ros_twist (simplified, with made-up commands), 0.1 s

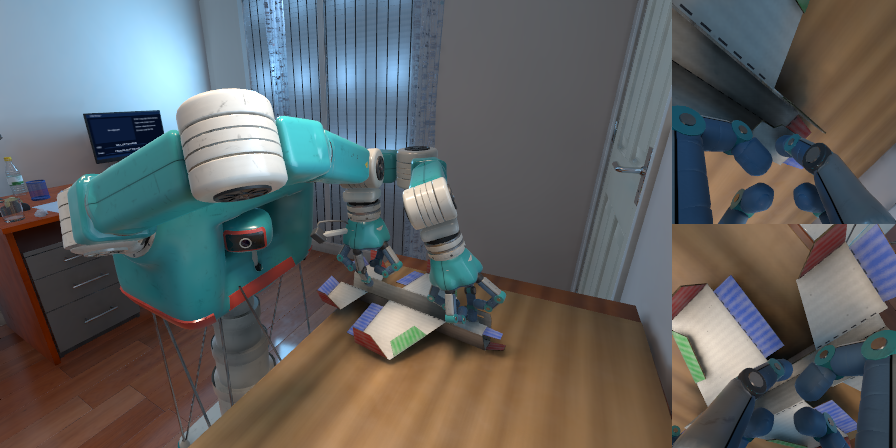R 373 11 891, 8 0 -100, 6 100 1, 6, tips 0 0 123, 19 0 91, 0 19 91, -20 0 91. L 558 23 862, 36 11 -92, 12 98 16, 7, tips 0 0 123, 20 0 91, 0 -20 91, -19 0 91. Base. Camera 615 -522 1220, -48 81 -34, 87 50 -3

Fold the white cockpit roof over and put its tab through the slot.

right_twist: {linear: {x: -0.030, y: 0.051, z: 0.038}, angular: {x: 0.01, y: 0.30, z: -0.44}}
right_gripper: {position: 0.006}
right_thumb: {thumb_x: 0.000, thumb_y: 0.000, thumb_z: 0.000}
right_index: {index_x: 0.000, index_y: 0.000, index_z: 0.000}
right_middle: {middle_x: 0.000, middle_y: 0.000, middle_z: 0.000}
right_ring: {ring_x: 0.000, ring_y: 0.000, ring_z: 0.000}
left_twist: {linear: {x: 0.000, y: 0.000, z: 0.000}, angular: {x: 0.00, y: 0.00, z: 0.00}}
left_gripper: {position: 0.006}
left_thumb: {thumb_x: 0.000, thumb_y: 0.000, thumb_z: 0.000}
left_index: {index_x: 0.000, index_y: 0.000, index_z: 0.000}
left_middle: {middle_x: 0.000, middle_y: 0.000, middle_z: 0.000}
left_ring: {ring_x: 0.000, ring_y: 0.000, ring_z: 0.000}
cmd_vel: {linear: {x: 0.000, y: 0.000}, angular: {z: 0.00}}
